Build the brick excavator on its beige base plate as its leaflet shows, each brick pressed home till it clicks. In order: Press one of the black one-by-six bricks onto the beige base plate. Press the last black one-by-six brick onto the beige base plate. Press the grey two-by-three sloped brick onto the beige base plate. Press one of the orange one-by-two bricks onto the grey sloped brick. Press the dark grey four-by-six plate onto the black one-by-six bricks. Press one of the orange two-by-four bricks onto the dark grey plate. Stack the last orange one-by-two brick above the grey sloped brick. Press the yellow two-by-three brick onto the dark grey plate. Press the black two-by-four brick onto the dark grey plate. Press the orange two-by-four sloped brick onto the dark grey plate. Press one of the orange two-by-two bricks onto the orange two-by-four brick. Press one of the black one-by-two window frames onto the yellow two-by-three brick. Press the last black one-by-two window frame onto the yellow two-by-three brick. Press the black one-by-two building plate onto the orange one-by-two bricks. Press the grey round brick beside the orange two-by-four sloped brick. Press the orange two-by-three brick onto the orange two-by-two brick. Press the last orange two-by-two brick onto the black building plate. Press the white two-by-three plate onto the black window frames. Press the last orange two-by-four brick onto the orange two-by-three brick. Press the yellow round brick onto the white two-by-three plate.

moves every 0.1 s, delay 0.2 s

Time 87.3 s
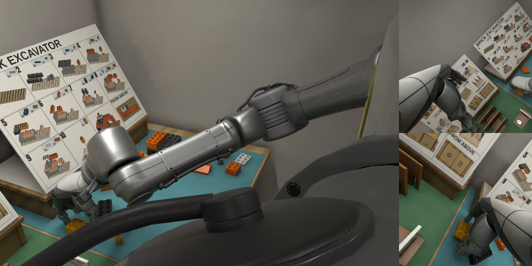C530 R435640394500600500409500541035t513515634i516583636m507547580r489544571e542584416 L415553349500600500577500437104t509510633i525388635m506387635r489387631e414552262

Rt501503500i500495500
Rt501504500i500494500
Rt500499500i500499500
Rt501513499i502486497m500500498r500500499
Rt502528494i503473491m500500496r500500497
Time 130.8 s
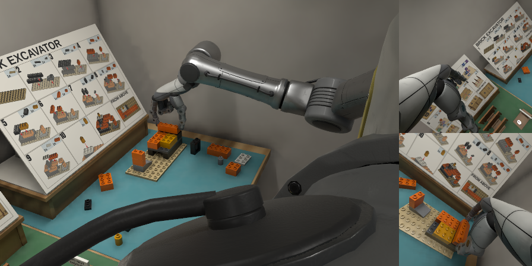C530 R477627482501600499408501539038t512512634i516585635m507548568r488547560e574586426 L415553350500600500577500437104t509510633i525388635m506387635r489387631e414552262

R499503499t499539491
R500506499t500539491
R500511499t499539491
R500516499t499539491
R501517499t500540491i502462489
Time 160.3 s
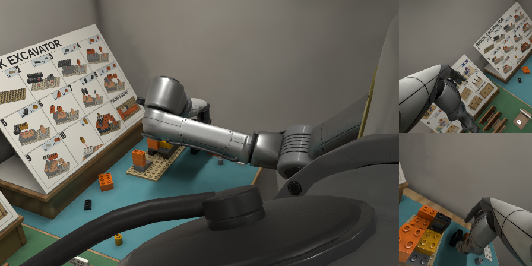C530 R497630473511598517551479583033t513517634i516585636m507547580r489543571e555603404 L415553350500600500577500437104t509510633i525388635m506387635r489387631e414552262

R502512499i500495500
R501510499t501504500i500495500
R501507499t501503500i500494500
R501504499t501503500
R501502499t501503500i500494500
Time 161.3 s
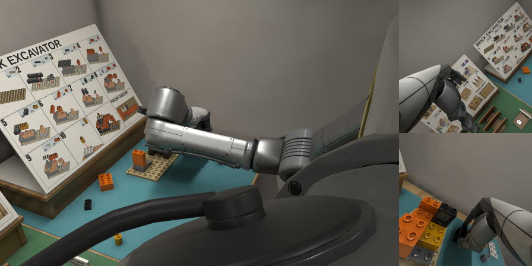C530 R497636473511598517552479583018t514525635i516571636m507547580r489543571e556605402 L415553350500600500577500437104t509510633i525388635m506387635r489387631e414552262

Rt503528491i505473489m500500496r500500497
Rt504539485i506465484
R500498500t504537486m500500497r500500497
R500492500t504537486m500500497r500500497
R501485499500498500500t504536486m500500497r500500497
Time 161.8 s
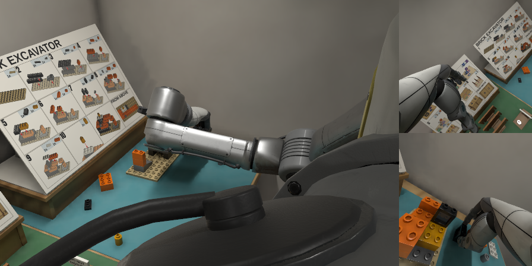C530 R497636473511598517552479583014t515527634i519568635m507547576r489543568e556605402 L415553350500600500577500437104t509510633i525388635m506387635r489387631e414552262

R501479499500494500500t504536486m500500497r500500497
R500475499500490501500t504536486m500500497r500501497
R498473499500487501500t504536486m500500497r500501497e512496511
R496474498500484500500t504536486m500500497r500501497
R495477497500482500500t505536486m500500497r500501498
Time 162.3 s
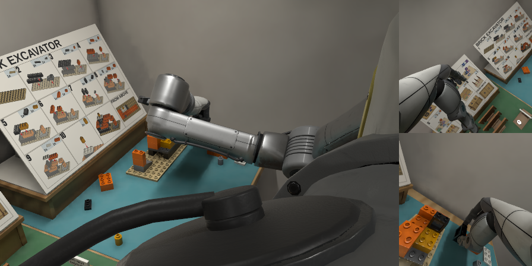C530 R496625473508598519540480589014t515527634i518568635m507547571r489544563e560604405 L415553350500600500577500437104t509510633i525388635m506387635r489387631e414552262

R495480497499482500500t505536486m500501498r500501498
R494483498499483500500t505536486m500501498r500501499
R493485498500483500500t505536486m500501499r500501499
R494487497500482500500t505536486
R494489497499482501500t505536486
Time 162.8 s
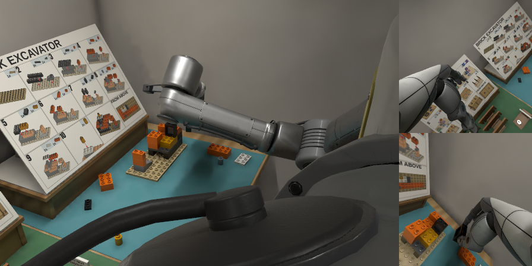C530 R492615472503598520509480598015t515527634i518568635m507548568r489546560e567602410 L415553350500600500577500437104t509510633i525388635m506387635r489387631e414552262

R494490497499482501500t505536486e514494510
R493491497499483500500t505536486
R493492497500483500500t505536486
R493493498500482501500t505536486
R493494497499482501500t505536486
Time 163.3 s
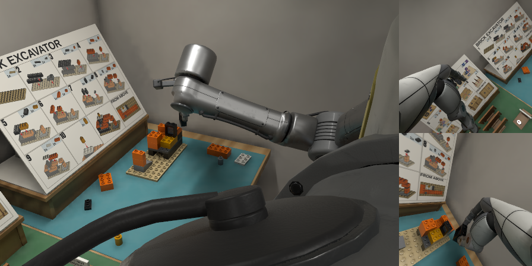C530 R488610471496598519473481594015t515527634i518568635m507548568r489546560e575600414 L415553350500600500577500437104t509510633i525388635m506387635r489387631e414552262

R493495498499482500500t505536486
R493496497499482500500t506536486
R493497498500483501500t506536486
R493497497500483501500t506536486
R494497498499482500500t506536486e511488511
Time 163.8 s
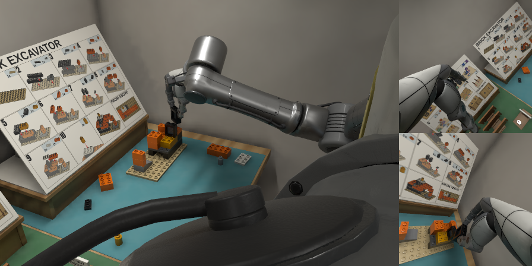C530 R483609470491598516447482583015t515527634i518568635m507548568r489546560e581596418 L415553350500600500577500437104t509510633i525388635m506387635r489387631e414552262

R494498498499482500500t506536486i505466484e510487511
R494500498500482500500t506536486e508489510
R494501498500482501500t506536486e507489509
R494501498499483501500t506537485
R495502498499483500500t506537485
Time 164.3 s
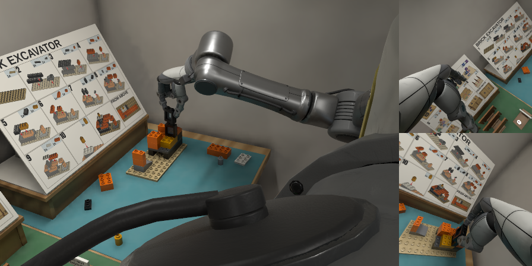C530 R479609468487598512422482560015t515527634i516568635m507548568r489546560e587591423 L415553350500600500577500437104t509510633i525388635m506387635r489387631e414552262

R496505499499483500500t506537485
R498509499500487500500t506536485
R500513499500492500500t506536485
R500514499499496500500t506536486
R500511499t506536486
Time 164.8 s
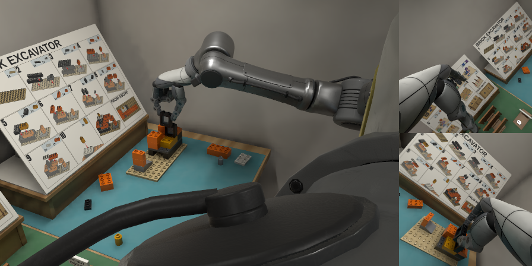C530 R477613468485599508409483539015t515527634i516568635m507548568r489546560e589586426 L416553350500600500577500437104t509510633i525388635m506387635r489387631e414552262

R501506499t506536486
Rt506536486
Rt506536486
Rt506536486
Rt506536486
Rt506536486
Rt506536486
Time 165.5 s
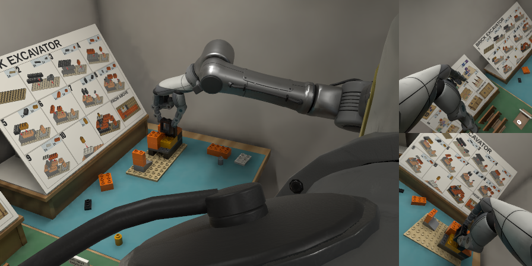C530 R477616468485599507409484538015t515527634i516568635m507548568r489546560e589587426 L416553350500600500577500437104t509510633i525388635m506387635r489387631e414552262

Rt506536486
Rt506536486
R500499499t506536486
R499500500499500498500t506536486
R499500500498501496500t506536486
R499503500499501496500t505536486
R500507499t505536486
R501509499t505536486
R500509499t505537486
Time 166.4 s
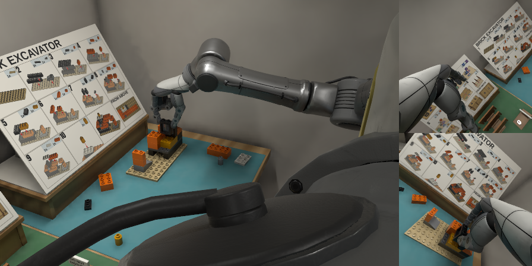C530 R477618468490599505409489539015t515527634i516568635m507548568r489546560e587586426 L415553350500600500577500437104t509510633i525388635m506387635r489387631e414552262

R499507499t505537486
R499505499t505536486
R500503499t505536485
R501501499t505536485
R500500499t505537486
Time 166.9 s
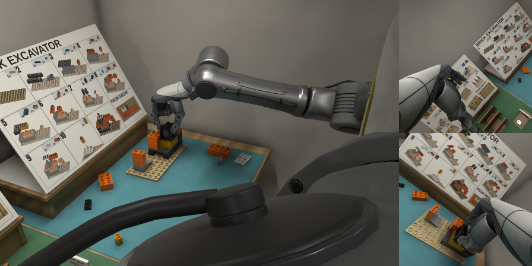C530 R476622468490599505409489539015t515527634i516568635m507548568r489546560e586588425 L415553350500600500577500437104t509510633i525388635m506387635r489387631e414552262

R499499500t505536486
R500499500t505536486
R502499500t505537486
R503499498t505536486
R502499497t505536486
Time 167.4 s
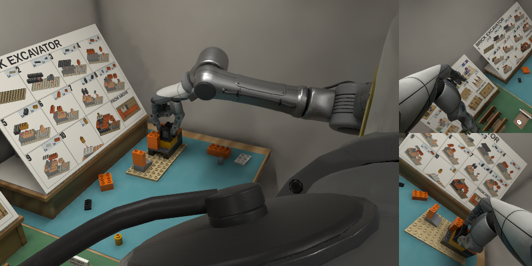C530 R476623468490599505409488539015t515527634i516568635m507548568r489546560e586588425 L415553350500600500577500437104t509510633i525388635m506387635r489387631e414552262

R500500498t505536486
R499501500t505536486
R499502500t505536486
R500504499t505537486
R500507499t505536486
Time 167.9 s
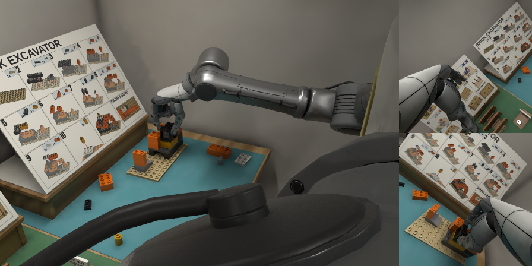C530 R477623468490599506409488539015t515527634i516568635m507548568r489546560e586588425 L416553350500600500577500437104t509510633i525388635m506387635r489387631e414552262

R500508499t505536486
R501507499t505537486
Rt505536486
Rt505536486
Rt505536486
R500506500t503530491i505472489
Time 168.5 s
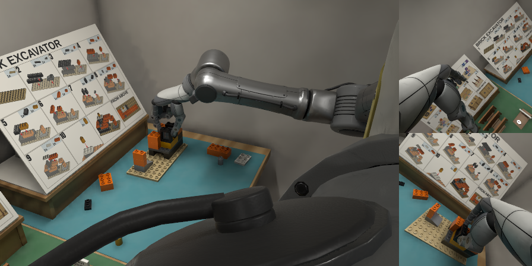C530 R477624468489599506409488539015t515527634i516568635m507548568r489546560e586589424 L416553349500600500577500437104t509510633i525388635m506387635r489387631e415552262

R500504500t501512497i502489497
R500501499t500500499i499500500
R500500499t500499500i499501500
R501498499
R501493499t500501500i500501500
R501486499t500499500i500503500
R501479499t500496500i500507500m500500502r500499503
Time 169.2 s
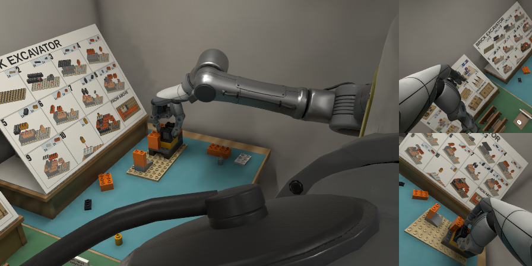C530 R476624468490599505409489539019t514524634i517570635m507548568r489546560e586588425 L415554350500600500577500437104t509510633i525388635m506387635r489387631e414552262

R501477499t499495500i500509500m500497505r500499506
R500484499t500498500m500498508r500499506
Rm500499508r500499506
Rm500501506r500499505
Rt500501500m500501504r500499504
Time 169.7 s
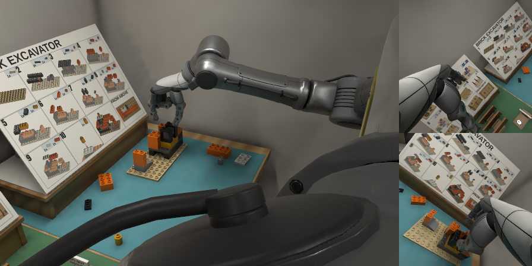C530 R476615468490599506409488539026t514520634i516579635m507546574r489545566e586585427 L416553350500600500577500437104t509510633i525388635m506387635r489387631e414552262

hold
Rt500498501i500504501
Rt498489502i499514502
Rt496478501i499522501
Rt496475499i500526498m500500501
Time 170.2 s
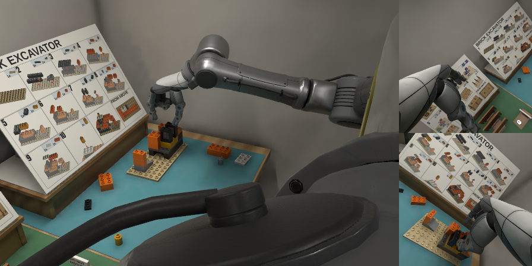C530 R476615468490599505409488539032t513518635i516585637m507547579r489544571e586585427 L416553350500600500577500437104t509510633i525388635m506387635r489387631e414552262

Rt497480497i501518497
hold
hold
Ri500501500
hold
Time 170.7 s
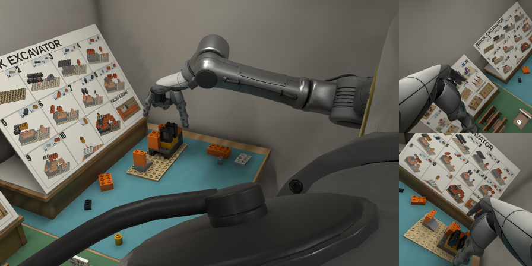C530 R476615468490599505409488539072t509491633i516612634m507547580r489544571e586585427 L416553350500600500577500437104t509510633i525388635m506387635r489387631e414552262

hold
hold
R501491499t501505501i500498500
R500483498499502500500t501508501i500495501
R496483492498506500500t502511501i500493501
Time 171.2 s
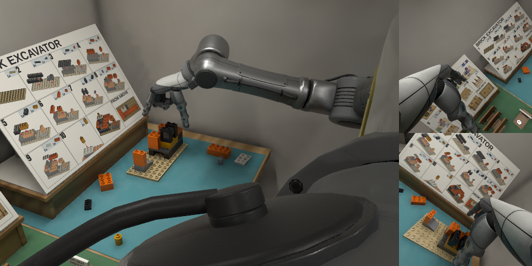C530 R477614468490599505409488539072t509491633i516611635m507547580r489544571e587585427 L415553350500600500577500437104t509510633i525388635m506387635r489387631e414552262

R491489484497511500500t502511500i500491500
R484493475496514500500t502511498i500490500
R478495467496516501500t502510495i500490499
R475498462496517501500t503510492i500490496
R474501459496517501500t503510490i500489492
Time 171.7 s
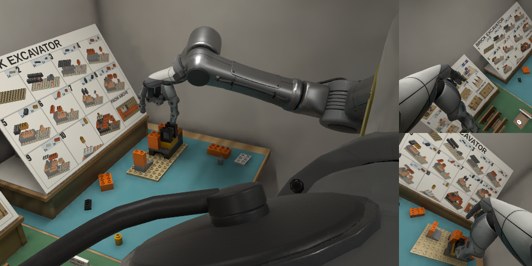C530 R469609457489599501421491560044t512511631i516595635m507547580r489544571e578589424 L415553350500600500577500437104t509510633i525388635m506387635r489387631e414551262

R473504458496517501500t502510493i500490490
R472507457496517501500t502509497i500491493
R472509457496517501500t501507499i500491496
R472512457496517502500i500496499e461512470
R472517458497517502500i500497500e464511468
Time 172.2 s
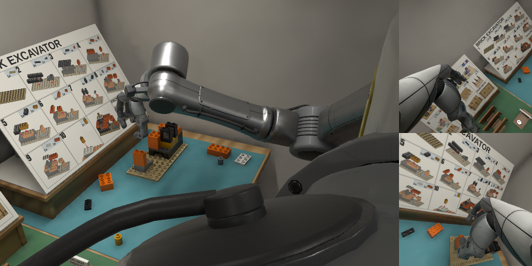C530 R455612437486599497441495581023t515524622i517580624m507547580r489544571e558598411 L415553350500600500577500437104t509510633i525388635m506387635r489387631e414551262

R473521460497517502500t499498502i500499500e466511465
R475527463497517503500t498498502i501492498m500500499r500500499e471509466
R477533468497516503500t500500499i500498500m499500500r500500501e478503477
R483534478498513503500t500505498i500498500e486500488
R490532488499509502500t501503499i500502501e492498497
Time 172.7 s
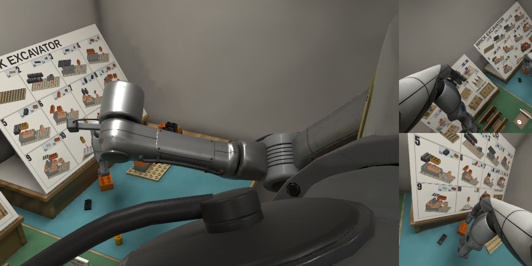C530 R440625417481598496470498595020t515524623i518573623m507547580r489544570e542603395 L415553349500600500577500437104t509510633i525388635m506387635r489387631e414551262

R495525496499506502500e496498499
R498517500e498499498
R500510500e499500498
R501505500
hold
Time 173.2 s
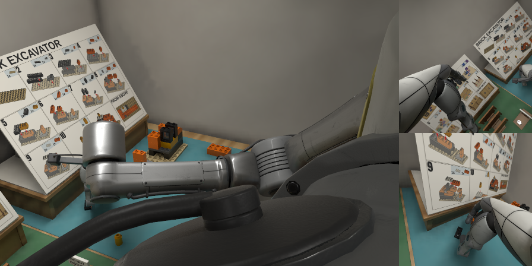C530 R436637414478597497480499598018t516527622i518575624m506547580r489544572e541603393 L415553349500600500577500437104t509510633i525388635m506387635r489387631e414551262

hold
hold
hold
R499505501
R497511501
R497512501
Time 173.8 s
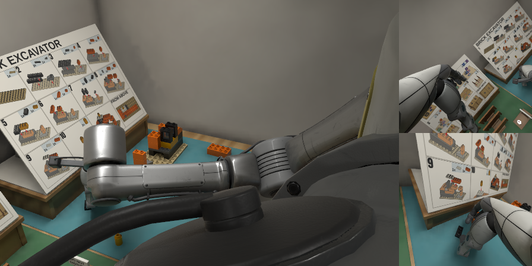C530 R436639414478597496479499598018t516527622i518575624m506547580r489544572e541603393 L415553349500600500577500437104t509510633i525388635m506387635r489387631e414552262

R498510501
R499507501
R500504500
R500501500
hold
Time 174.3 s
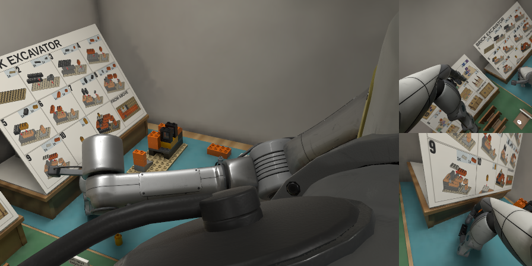C530 R434644415478597496479499598018t516527622i518575624m506547580r489544572e540604391 L415553349500600500577500437104t509510633i525388635m506387635r489387631e414552262

R501499500
hold
Rt500502500i500498500
Rt501505500i500495500
Rt501505500i500495500
Rt501505500i500495500
Rt500501499i500499499
Rt500505498i501494497m501500499r500500498
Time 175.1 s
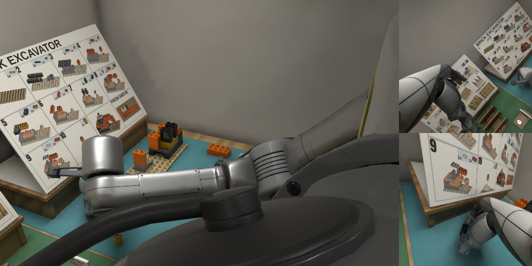C530 R434644415478597496479499598013t516530623i518572624m506547580r489544572e540604391 L415553349500600500577500437104t509510633i525388635m506387635r489387631e414552262

Rt500505498m501500497r500500497
Rt501506499r500500497
Rt501507498i501494498m500500497r500500497
Rt501508498i501493498m500500497r500500497
Rt501509498i501492498m500500497
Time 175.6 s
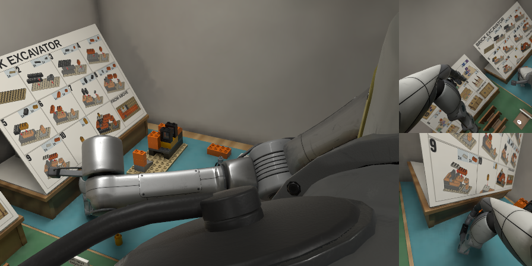C530 R434644415478597496479499598012t516530622i518571623m507547577r489544568e540604391 L415553349500600500577500437104t509510633i525388635m506387635r489387631e414552262

Rt501509497m500500497r500501498
Rt501510497i502491497m500500497r500501498
R501499500t500507498i501493498m500500497r500501497
R503493499t501507498m500500497
R504486499499499500500t501507498m500500497r500501497
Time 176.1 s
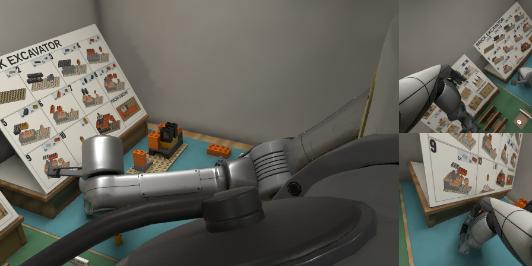C530 R434644415478597497479499598012t516531622i518571624m507547572r489545564e540604391 L415553349500600500577500437104t509510633i525388635m506387635r489387631e414552262

R507478502499496501500t501507498m500501498
R510472506500492501500e511495519
R514471513500487501500t500507498i501493497m500501499r500501499
R517473519499483502500t501509497i502491496m500501499
R519477524498482502500t501510497i502490496
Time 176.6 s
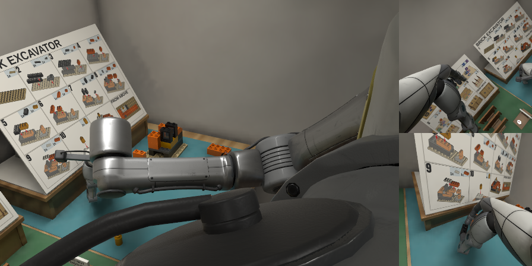C530 R438633417477597494468499595013t516531622i518571624m507548569r489546561e545602399 L415553349500600500577500437104t509510633i525388635m506387635r489387631e414552262

R520482526498482502500t501512496i502489495
R520486527498482502500t501513496i502487494
R520488528498483503500t501514496i502486494e531484530
R520491529498483503500t501515496
R519494529498482502500t501515496
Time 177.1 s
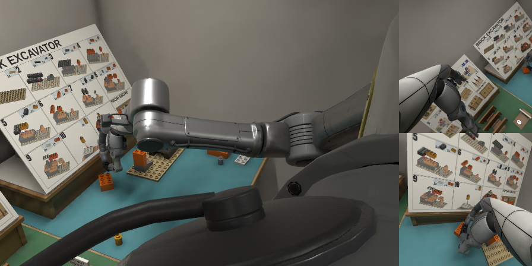C530 R448624430477596484439499580013t516531622i518571624m507549568r489547561e562597414 L415553350500600500577500437104t509510633i525388635m506387635r489387631e414552262

R518496528497482502500t501515495
R518497527497482502500t501514495
R517499526497483502500t501514495
R515500523497483501500t501514495
R511501517498485501500t501514495
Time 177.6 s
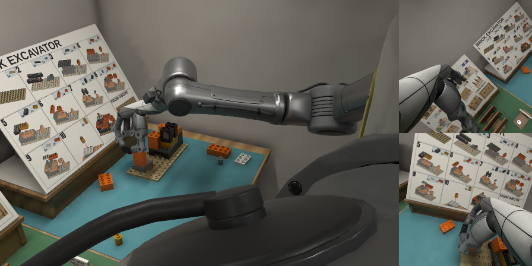C530 R457622444481594473417500556013t516531623i518571624m507549568r489547561e575586426 L415553350500600500577500437104t509510633i525388635m506387635r489387631e414552262

R507502511499489501500t501514495
R504507505499494501500t501514495
R501509501t501514495
Rt501512496i501488495r500500499
R501501499t501508498i501492497m500500499
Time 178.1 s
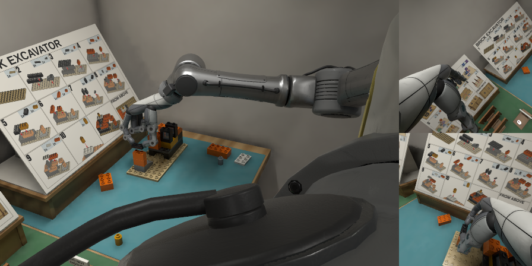C530 R461626449485593468409500540013t516531623i518571624m507549568r489547561e576581430 L415553350500600500577500437104t509510633i525388635m506387635r489387631e414552262

Rt501507498i501493498
hold
Ri501493497
hold
hold
